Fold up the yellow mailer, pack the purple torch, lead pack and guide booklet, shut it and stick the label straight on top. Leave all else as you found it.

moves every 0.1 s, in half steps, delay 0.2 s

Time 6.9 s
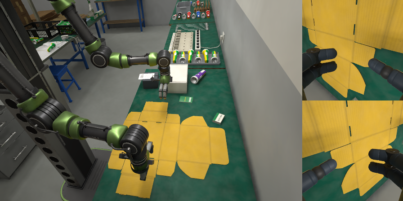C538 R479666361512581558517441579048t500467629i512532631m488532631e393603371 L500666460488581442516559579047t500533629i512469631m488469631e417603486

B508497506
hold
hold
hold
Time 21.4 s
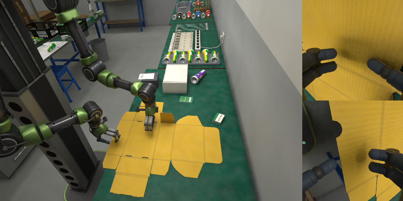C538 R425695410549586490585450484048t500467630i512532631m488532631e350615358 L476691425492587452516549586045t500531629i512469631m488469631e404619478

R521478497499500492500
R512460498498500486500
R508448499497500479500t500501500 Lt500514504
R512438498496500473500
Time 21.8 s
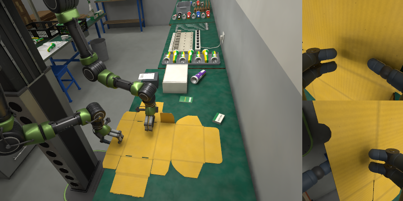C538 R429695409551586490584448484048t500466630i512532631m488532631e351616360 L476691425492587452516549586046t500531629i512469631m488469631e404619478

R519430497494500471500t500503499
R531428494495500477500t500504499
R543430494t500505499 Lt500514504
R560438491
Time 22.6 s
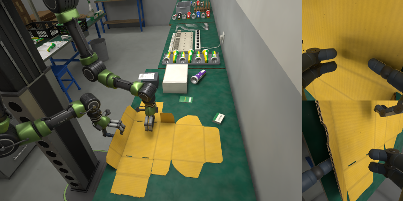C538 R439676407566574488573433487050t500465630i512532631m488532631e348615358 L476691425492587452516549586047t500532629i512469631m488469631e404619478

R572522488506500529500t500506498 Lt500515505
R560532491506500527500t500505499
R550536491504500525500
R541532494 Lt500515504
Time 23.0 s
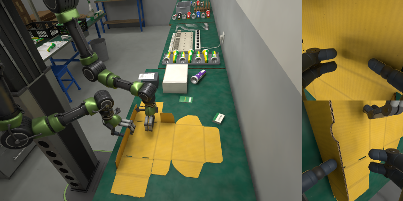C538 R451676405556582489581443485046t500469628i512532631m488532631e357619370 L476691425492587452516549586047t500532629i512469631m488469631e404619478

R533528495t500499501
R525522496501500504500t500498502
R521518497t500497502
R517516496t500496502
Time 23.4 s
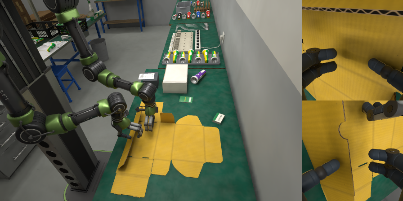C538 R458681404547588491586452485043t500472628i512532631m488532631e367620375 L476691425492587452516549586047t500532629i512469631m488469631e404619478

R517518496
R519520497t500496503 Lt500515504
R519522497t500495503
R516522498t500495504 Lt500515504
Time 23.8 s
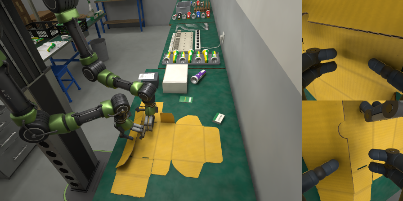C538 R460682403546589492587454484044t500470627i512532631m488532631e370620376 L476691425492587452517549586047t500533630i512469631m488469631e405619478

R514520498t500495505
Rt500494506 Lt500515504
hold
Rt500493506
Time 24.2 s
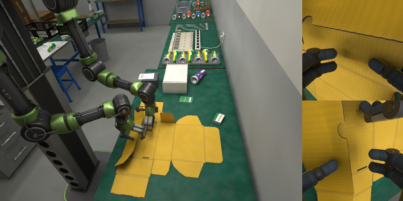C538 R461683403545589492588455484045t500470627i512532631m488532631e371620377 L476691425492587452517549586047t500533630i512469631m488469631e405619478

Rt500492506
L499508510502500502500t500499502i500505500m500505500
Rt500491506 L507494523510500501500t500496500
L521480548518500501500t500495500i500505500m500505500
Rt500491506 L547464580529500496500t500494499i500505500m500505500
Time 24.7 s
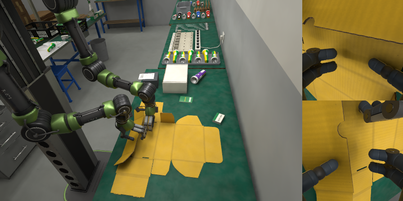C538 R461683403545589492588455484045t500469628i512532631m488532631e371620377 L476691425492587452517548586046t500532630i512469631m488469631e405619478

Rt500491505 L558462587537500493500i500505500m500505500
L556470573542500492500t500495500i500505500m500505500
L554480544544500492500t500495500i500505500m500505500
L558490517541498494500t500495500i500505500m500505500
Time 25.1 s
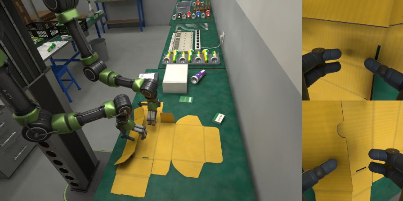C538 R462683403545589492588455484047t500468630i512532631m488532631e371620377 L482687436493593465518536592033t500526629i512476631m488476631e406619478

L561496499539498494500t500495500i500505500m500505500
Rt500491504 L560498491535500493500t500495500i500505500m500505500
L554498490529500494500t500495500i500505500m500505500
L542498492t500495500i500505500m500505500
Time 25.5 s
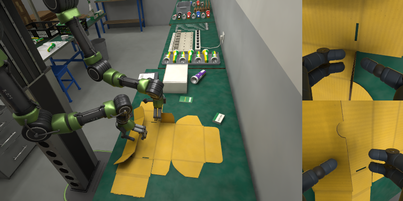C538 R462683403545589492588455484047t500468630i512532631m488532631e372620377 L491685441497599487518513597021t500520629i512482631m488482631e415616473

L529500496t500495500i500505500m500505500
Lt500495500i500505500m500505500
Lt500495500i500505500m500505500
Lt500495500i500505500m500505500
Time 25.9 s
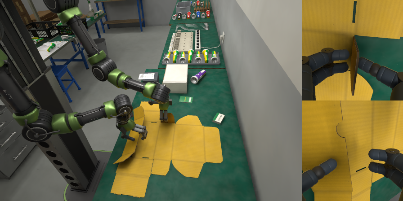C538 R462683403545589492588455484048t500467630i512532631m488532631e372620377 L498685440499600499518501598009t500514629i512487631m488487631e423612467

L496498499500502498500t500495500i500505500m500505500
L490494499498504498500t500499499i500501499m500501499
L484490500494506497500t500496496i500503497m500503497
L476488501492510499500t500493494i500505496m500505496
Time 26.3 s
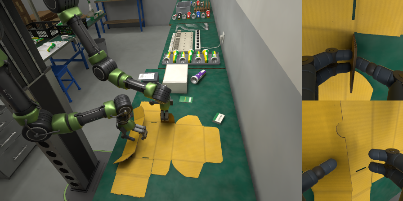C538 R462683403545589492588454484048t500467630i512532631m488532631e372620377 L499685440499600500518500598000t500509630i512492631m488492631e424612466

L469488502490512497500t500492494i500506496
L464488501488514496500
L457490502488514496500t500493496i500507496
L453494501488514496500
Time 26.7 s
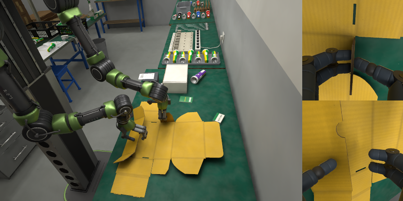C538 R462683403545589492588455484048t500467630i512532631m488532631e372620377 L496683440501600496523504597000t500508629i512492631m488493630e419614469

Rt500494503 L453498501486514496500m500503499
L453502501486516496500
Rt500495503 L451510501486516496500i500509493
Rt500496503 L450518499486518496500
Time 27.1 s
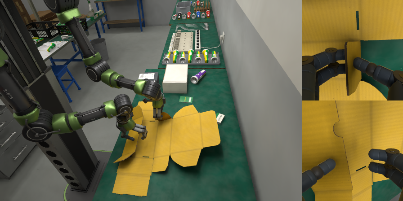C538 R462683403544589492588455484050t500465630i512532631m488532631e371620377 L490682440503599489530509595000t500509629i512491633m488495629e410617474

L452524499486518498500i500511491m500502500
Rt500497503 L454530497486518498500
L460534496486516498500
Rt500497503 L465534493488516498500
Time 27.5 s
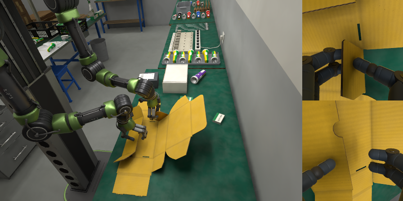C538 R462683403545589492588455484050t500465630i512532631m488532631e372620377 L484683441505598482538515591001t500509627i512488634m488495629e401619480

Rt500497503 L471536492491512505500i500512492m500503497
Rt500497503 L477540489496510516500
L484544488500506526500
Rt500497502 L492544487504506531500
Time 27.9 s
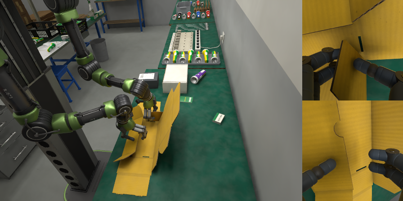C538 R462684403545589492588455484049t500466630i512532631m488532631e371620377 L479687441506597476545519587002t500510627i512485635m488496629e395620483

Rt500497502 L496542487504504531500
Rt500498502 L500540488504504531500
L502534488502504527500
L501532490503504523500
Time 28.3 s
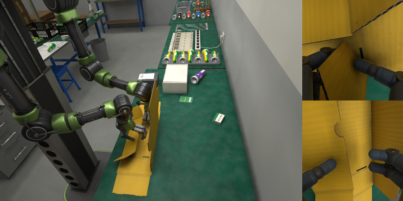C538 R462684403545589492587454484048t500466630i512532631m488532631e371620377 L477692441493597477542524587003t500510627i512483636m488497627e400619481

hold
R509514495
hold
Rt500496503 L499524492499506506500
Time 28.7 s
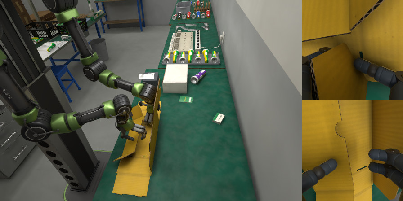C538 R461683403545589492587454484047t500468629i512532631m488532631e371620377 L476695441482596478539527588003t500510627i512483633m488497627e407618477

hold
hold
R500498498499496494500t500492507i500504505m500504505
R490482499497492492500t500481518i500512516m500512516 L499518492501504506500
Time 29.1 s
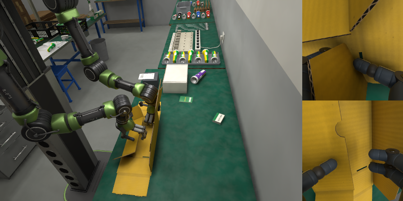C538 R462684403545589492587454484047t500467630i512532631m488532631e371620377 L477695441481596478540528588001t500509626i512483633m488497627e407618477

R469468502497492492500t500483518
R447462504t500487513i500507509m500507509
R428468506t500493505
R422470507502496498500
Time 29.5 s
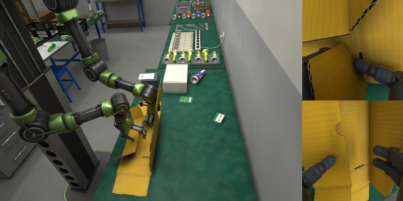C538 R460680404548587493587452487067t500459644i512543644m488543644e368620376 L477695441481596478540528588001t500509626i512483633m488497627e407618477

R430482496508482503500
R446492480515466508500t500501498
R459496464525446510500t500502497
R462498454531434507500
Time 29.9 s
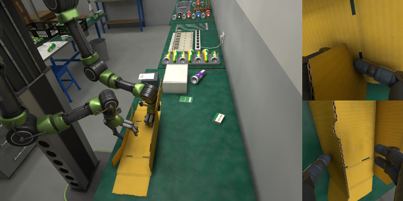C538 R449675405549587495586451490076t500452649i512545646m488545646e358619371 L477695441481596478539528588001t500509626i512483633m488497627e407618477

R463496448536426501500t500501498
R463494446537422493500
R464492444536420487500
R464492444535420483500
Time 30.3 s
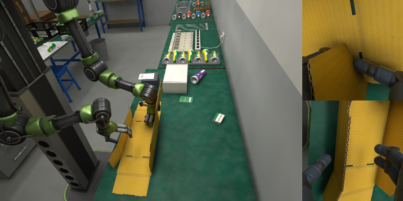C538 R442674399542587524588454512073t500454646i512545646m488545646e349617373 L477695440481596478539528588001t500509626i512483633m488497627e407618477

R462494442534420477500
R462498440534418473500
R462508440533418468500
R464518440530418464500
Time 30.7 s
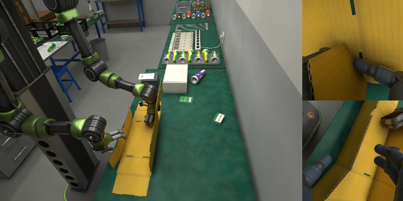C538 R436673391531576558572442537073t500454646i512545646m488545646e347617382 L477695440481596478539528588001t500509626i512483633m488497627e407618477

R469528447526422459500
R478536454525424455500
R488536468523432453500
R501532478518442456500
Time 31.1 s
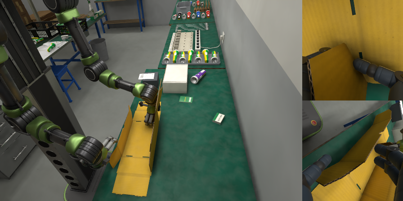C538 R430674382512559580539423550073t500454646i512545646m488545646e355618386 L477695440481596478539528588001t500509626i512483633m488497627e407618477

R525520481511468467500
R551510481505492482500
R567502481501514492500
R577500485500526498500
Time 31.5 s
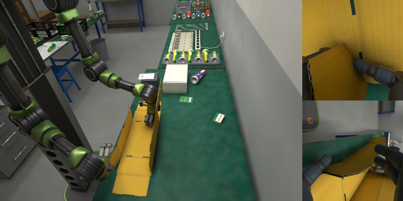C538 R429679378497548588502412548073t500454646i512545646m488545646e361619384 L477695440481596478539528588001t500509626i512483633m488497627e407618477

R578498495500532500500
R578498507500534500500t500501499
R573498523500528500500
R568498536500520500500
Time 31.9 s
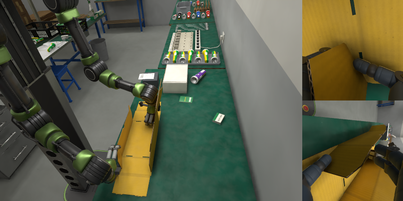C538 R440679376508547588504412547073t500454646i512545646m488545646e366620381 L477695440481596478539528588001t500509626i512483633m488497627e407618477

R556500548
R544500559
R531500567
R518500571t500500501
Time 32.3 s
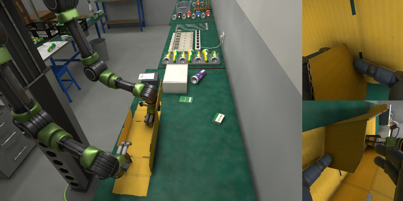C538 R451679381518547586510412546072t500455645i512545646m488545646e368620379 L477695440481596478539528588001t500509626i512483633m488497627e407618477

R502500573
R486502571t500500501
R470502566 L499518492
R461502557
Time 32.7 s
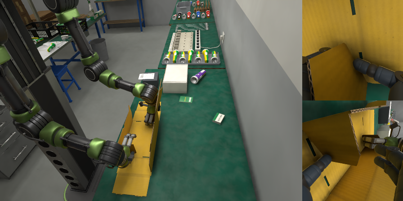C538 R455679392519547586510412546073t500454645i512545646m488545646e366620379 L477695440481596478539528588001t500509626i512483633m488497627e407618477

R468502540
hold
Rt500501500
hold
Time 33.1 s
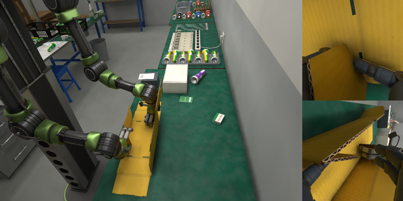C538 R450679402519547586510412546073t500454646i512545646m488545646e359619380 L477695440481596478539528588001t500509626i512483633m488497627e407618477

hold
hold
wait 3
Rt500501499
R502502498
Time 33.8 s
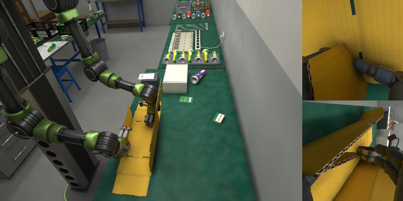C538 R449679403519547586510412546073t500454646i512545646m488545646e358619380 L477695440481596478539528588001t500509626i512483633m488497627e407618477

R504504499
hold
hold
hold
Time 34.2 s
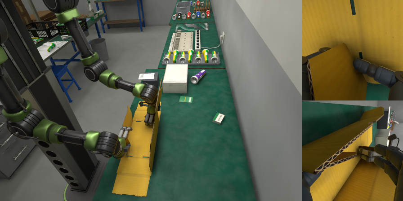C538 R449679403519547586510412546072t500455645i512545646m488545646e358619380 L477695440481596478539528588001t500509626i512483633m488497627e407618477

R522500471t500499501
R539498441
R540498405
R518498387500498500500
R472490411500488500500
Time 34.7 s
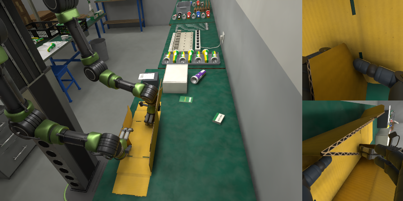C538 R451679399519547586510412546073t500455646i512545646m488545646e361619380 L477695440481596478539528588001t500509626i512483633m488497627e407618477

R429480449500474500500
R394472491500462500500
R387468516500456500500
R413470540500462500500
